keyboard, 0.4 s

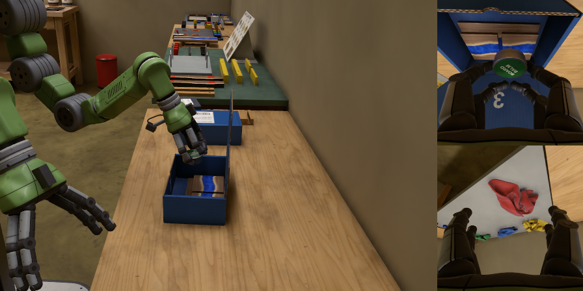R -214 409 481, 47 85 -24, 45 0 89, 126, tips 18 -74 147, 18 74 147, -18 74 147, -18 -74 147. L -37 471 969, 48 88 -1, 3 0 100, 49, tips 18 31 146, 18 -34 146, -18 -10 141, -18 8 141. Base. Camera 603, 2 42 91, 100 -4 0

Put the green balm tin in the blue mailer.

L> d1 f6 s19 x15
